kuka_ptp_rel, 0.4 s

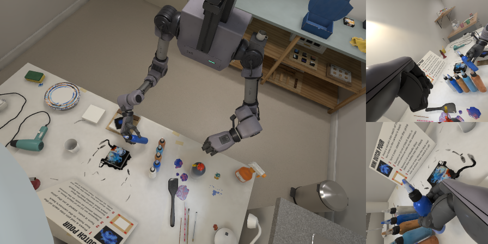R joints -3 4 109 41 -57 72, 518 -148 873, 32 93 -18, 72 -37 -59, 33, tips 15 20 124, 22 67 125, 5 69 126, -13 69 122, -31 63 109. L joints 15 26 137 56 -86 -7, 480 201 1084, 27 -26 -93, -65 66 -37, 0, tips 21 -44 80, 20 -47 125, 5 -44 74, -11 -40 66, -27 -38 60. Torso joints 462. Base. Camera 849 126 1914, -47 -7 -88, -40 90 14

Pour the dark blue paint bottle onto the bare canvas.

R: PTP_REL {A1 12.06, A2 -4.72, A3 -15.55, A4 5.49, A5 6.09, A6 -30.26}
R: GRIP(17.8)
R: SET_thumb({thumb_x 1.4, thumb_y 0.4, thumb_z 0.9})
L: PTP_REL {A1 -0.04, A2 0.09, A3 0.02, A4 0.05, A5 0.06, A6 0.03}
